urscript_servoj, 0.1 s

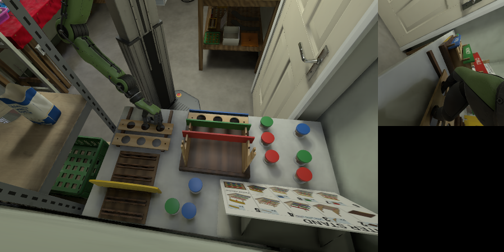R joints -33 30 96 -16 -14, 315 -372 19, 28 -49 -82, 86 51 0, 23, tips 15 20 124, 15 73 125, 6 43 74, -10 40 66. Torso joints 861. Base. Camera 754 -587 741, -36 37 -85, 78 62 -6
servoj([-0.5750, 0.5297, 1.6797, -0.2803, -0.2523])
rq_move(195)
set_thumb([0.015, 0.020, 0.124])
set_index([0.015, 0.073, 0.125])
set_middle([0.006, 0.043, 0.074])
set_ring([-0.010, 0.040, 0.066])
set_torso([0.861])
set_base([0.000, 0.000, 0.0000])

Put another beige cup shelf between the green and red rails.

rq_move(209)
set_thumb([0.015, 0.024, 0.124])
set_index([0.015, 0.068, 0.125])
set_base([0.000, 0.000, -0.0002])
